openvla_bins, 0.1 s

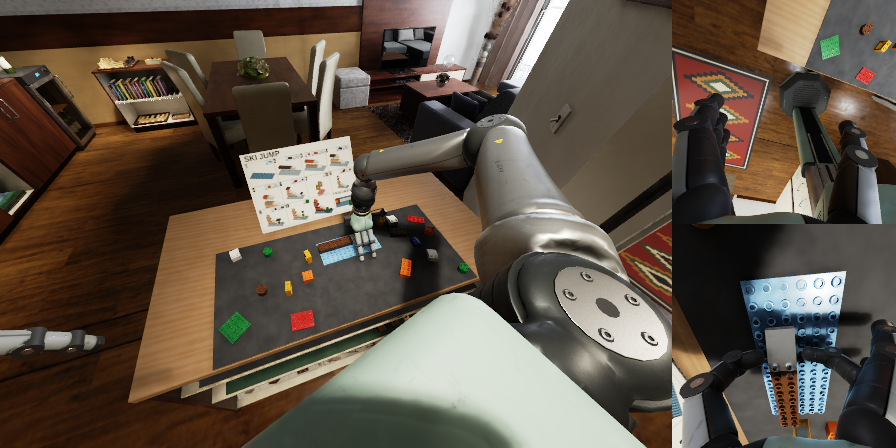R 80 54 843, -2 67 74, 33 70 -63, 38, tips 0 -30 128, 23 96 135, 0 27 131, -23 96 135. L -371 177 250, 0 67 74, 84 -40 36, 126, tips 0 76 145, 23 -74 147, 0 -74 147, -23 -74 147. Base. Head -33 48. Camera 689, 0 -67 -74

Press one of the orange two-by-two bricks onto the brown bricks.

128 128 127 128 128 128 79 128 127 129 128 128 128 128 128 128 128 128 128 128 128 128 128 128 128 255 128 128 128 128 128 128 128 128 128 128 128 128 128 128 128 128 128
